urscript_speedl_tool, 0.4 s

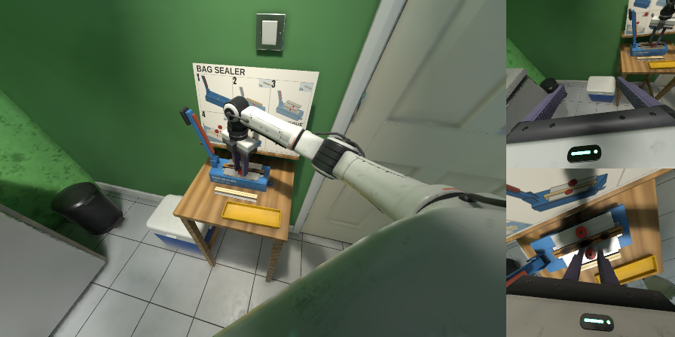R -49 493 471, 0 100 0, 73 0 -69, 33. L -523 241 0, -2 54 84, 100 4 0, 128. Base. Head -28 46. Camera 581, 0 72 70, 100 0 0

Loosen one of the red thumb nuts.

speedl(in_tool([0.000, 0.000, 0.001, -0.01, 0.01, 0.88]), a=5) # right
rq_move(249) # right
speedl(in_tool([0.000, 0.000, 0.000, 0.00, 0.00, 0.00]), a=5) # left
rq_move(0) # left
set_base([0.000, 0.000, 0.000])
set_head([0.00, 0.00])
